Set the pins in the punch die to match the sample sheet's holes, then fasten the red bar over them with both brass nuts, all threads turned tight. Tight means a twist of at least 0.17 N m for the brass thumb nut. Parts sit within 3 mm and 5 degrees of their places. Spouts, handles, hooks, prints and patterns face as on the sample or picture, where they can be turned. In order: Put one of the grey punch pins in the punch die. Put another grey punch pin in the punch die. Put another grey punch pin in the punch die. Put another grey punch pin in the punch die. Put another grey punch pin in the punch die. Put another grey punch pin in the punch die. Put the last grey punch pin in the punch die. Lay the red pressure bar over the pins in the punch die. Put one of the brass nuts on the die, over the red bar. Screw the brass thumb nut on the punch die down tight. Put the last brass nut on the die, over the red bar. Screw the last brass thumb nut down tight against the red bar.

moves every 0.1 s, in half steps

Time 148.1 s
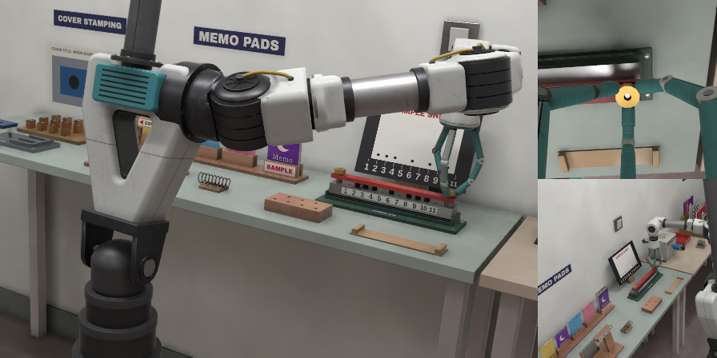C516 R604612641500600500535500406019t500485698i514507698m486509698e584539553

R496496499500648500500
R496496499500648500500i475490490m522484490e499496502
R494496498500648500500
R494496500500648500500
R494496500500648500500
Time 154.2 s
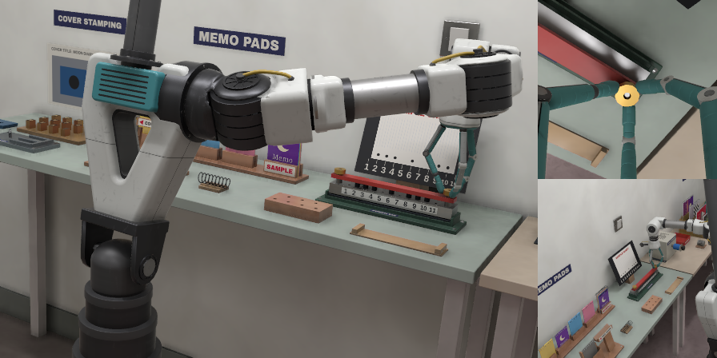C516 R604612641500600500584500445020t500484698i514508698m487509699e584540553

R496494501500648500500
R496496501500648500500
R496496501500650500500e499498502
R496496501501650498500
R497494501501648498500
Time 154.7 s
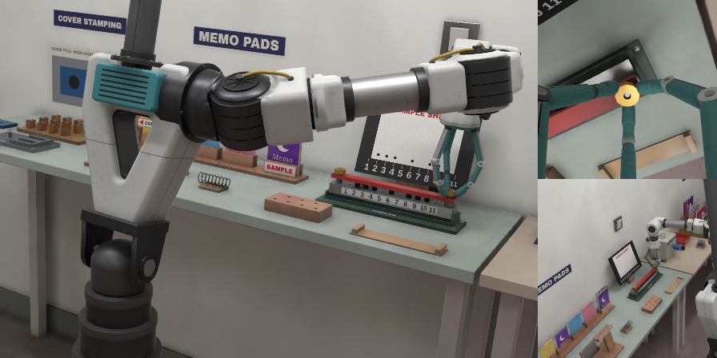C516 R604612641499600500505500400020t500484698i514509698m487509699e584539553

R497494501500648500500e499492504
R497496501500648500500
R497496501500648500500i476487490m522481489
R497496501500648500500
R498496499500648500500e499496502
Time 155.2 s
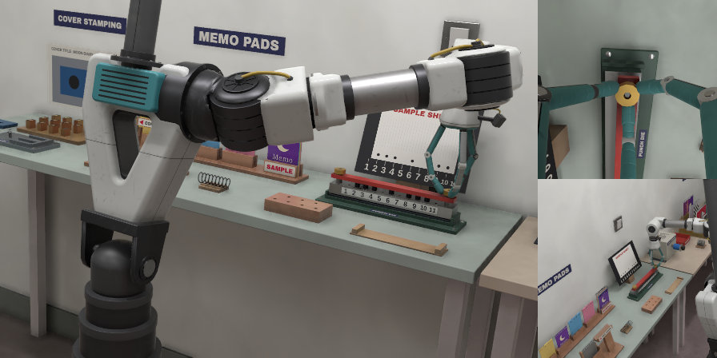C516 R604612641500600500411500454019t500484698i514509698m487509699e584538554

R498496499500650500500
R498496499501650498500
R497496501500650500500
R498496499500648500500
R498496499500648500500
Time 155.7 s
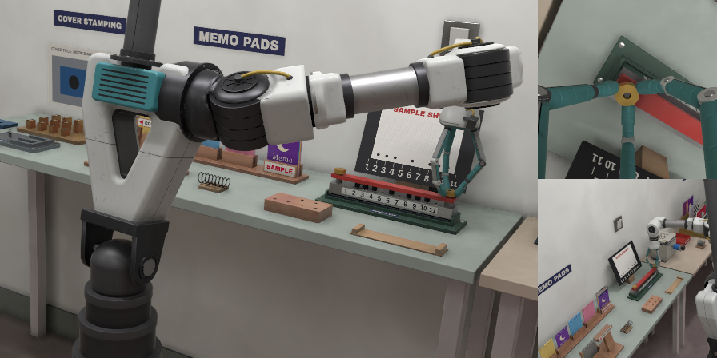C516 R604612641500600500416500554019t500484698i514509698m487508699e584537553

R498496499500648500500
R498496499500648500500
R498496499500642500500
R498496499500602500500
R496496499500558500500i477487490m522481489
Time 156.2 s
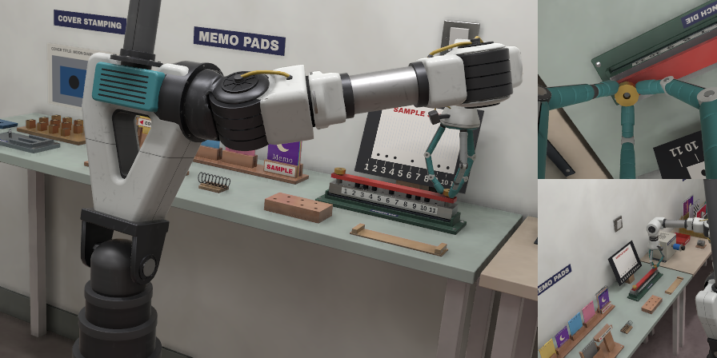C516 R604612641500600500498500600019t500483698i514509698m487508699e584536553

hold
hold
hold
hold
R498494499t500509497i489493496m512490495
R498492499500492500500t500499500i500500501m501500500
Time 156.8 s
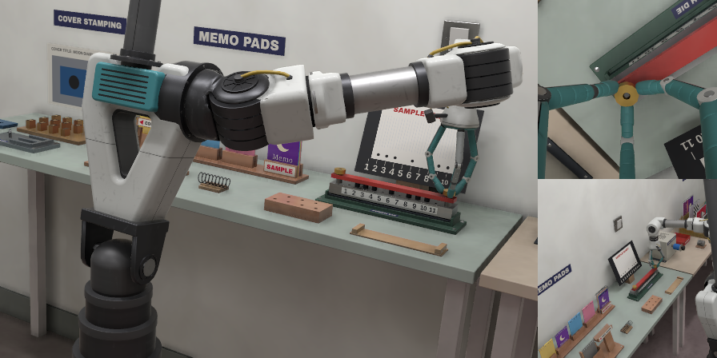C516 R604612641500600500508500600020t500483698i514509698m486508699e584536553

R496492499500454500500i501500500m499500500
R496492499500408500500t500499500i501501500m499501500
R496494499500374500500t500499500i501501499m499501500
R498496499501358498500t500498500i502501500m498501500
R498498499501354498500t500495500i505502500m494504500
